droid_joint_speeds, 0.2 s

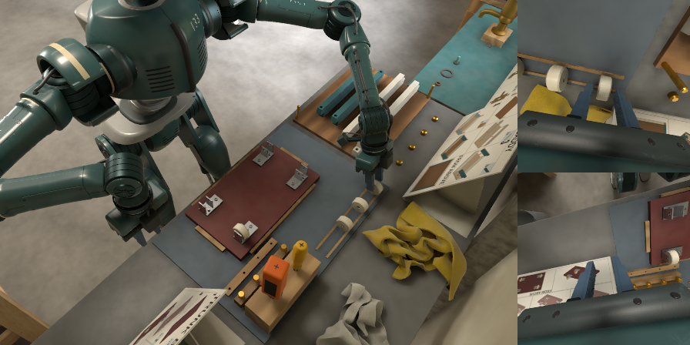R joints 94 77 -87 130 -86 95 -128, 335 -303 199, 0 -1 -100, -2 100 -1, 28. L joints 82 41 -100 80 74 -61 46, 588 246 53, 29 0 -96, -1 100 0, 35. Torso joints 400. Base. Camera 754 -457 963, -37 45 -81, 75 66 2

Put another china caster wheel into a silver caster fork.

[0.00, 0.00, 0.00, 0.00, 0.00, 0.00, 0.00, 0.75, 0.00, -0.01, 0.00, -0.01, 0.00, 0.00, 0.00, 0.86, 0.000, 0.000, 0.000, 0.00]
